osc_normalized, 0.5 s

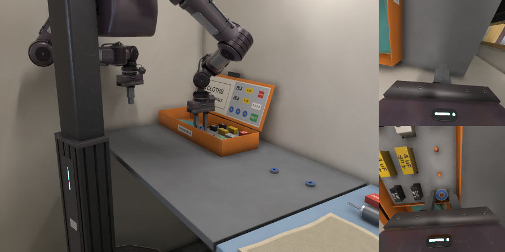R 403 -65 858, 1 0 -100, -97 26 -1, 31. L 255 222 952, 0 0 -100, -100 9 0, 0. Base. Camera -625 -993 1278, 69 67 -29, 70 -72 1

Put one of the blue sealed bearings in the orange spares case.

[0.007, -0.002, 0.034, -0.003, -0.002, -0.003, 0.37, -0.002, -0.001, 0.001, 0.000, 0.000, 0.000, 0.94, 0.001, 0.002, 0.001]
